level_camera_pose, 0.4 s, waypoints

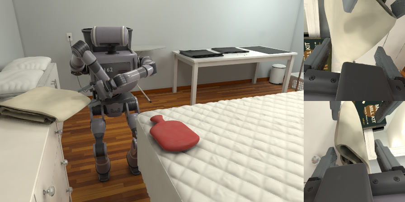R -382 463 1219, -49 2 -87, -1 -100 -2, 82. L -363 442 1136, -89 40 -20, 39 92 10, 94. Camera 1418, 0 38 93, 100 1 0
R405616555451502413499400498082 L409610534411540480539592510094

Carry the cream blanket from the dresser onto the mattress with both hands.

R405615555451502413499400499072 L410612534410540480538592511094
